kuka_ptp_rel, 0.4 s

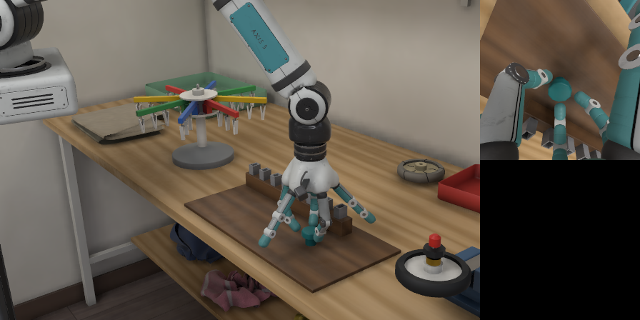R joints 33 59 87 0 34 -124, 548 -320 823, 0 0 -100, 0 100 0, 45, tips 0 -31 146, 113 -37 129, 18 24 147, -18 25 146, -111 -36 131. Torso joints 770. Base. Camera 73 -1281 1387, 31 88 -36, 94 -35 -5

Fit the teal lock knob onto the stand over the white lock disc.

PTP_REL {A1 -0.04, A2 0.34, A3 -0.21, A4 0.00, A5 -0.12, A6 0.04}
GRIP(35.3)
SET_thumb({thumb_x 0.0, thumb_y 5.1, thumb_z 0.2})
SET_middle({middle_x -3.5, middle_y -4.9, middle_z 0.6})
SET_ring({ring_x 2.5, ring_y -3.6, ring_z 0.1})
